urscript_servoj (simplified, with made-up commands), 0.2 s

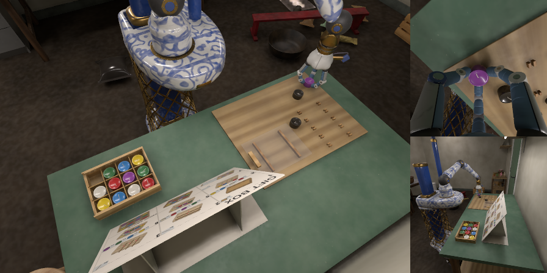R joints -78 61 -29 82 36 46 96, 340 464 810, 1 0 -100, 50 -87 1, 32, tips 0 -25 146, 21 12 146, -21 12 146. Torso joints 568. Base. Camera 754 -242 1511, -46 25 -85, 47 88 0
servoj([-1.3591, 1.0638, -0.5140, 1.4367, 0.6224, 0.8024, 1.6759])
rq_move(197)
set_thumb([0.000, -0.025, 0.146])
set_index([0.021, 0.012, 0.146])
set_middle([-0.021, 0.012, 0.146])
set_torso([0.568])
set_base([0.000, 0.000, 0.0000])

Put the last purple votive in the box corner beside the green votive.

servoj([-1.3642, 1.0447, -0.5216, 1.4422, 0.6146, 0.8163, 1.6801])
rq_move(223)
set_thumb([0.000, -0.012, 0.141])
set_index([0.006, 0.003, 0.139])
set_middle([-0.006, 0.004, 0.139])
